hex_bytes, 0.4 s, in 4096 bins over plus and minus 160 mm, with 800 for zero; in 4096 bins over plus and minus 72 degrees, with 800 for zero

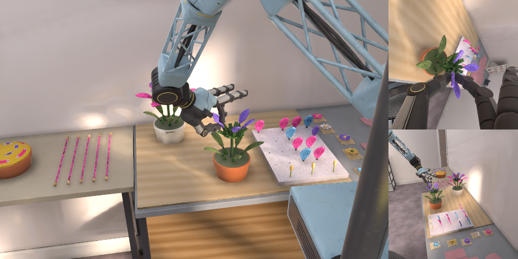R 58 620 1084, 53 70 48, 57 -71 42, 4, tips 0 -15 176, 30 118 163, 0 11 178, -30 120 161. Camera 864, -2 51 86, 100 3 0

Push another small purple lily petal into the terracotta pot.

7FC7E2865800800800FDD800800800800800800800800800800800800
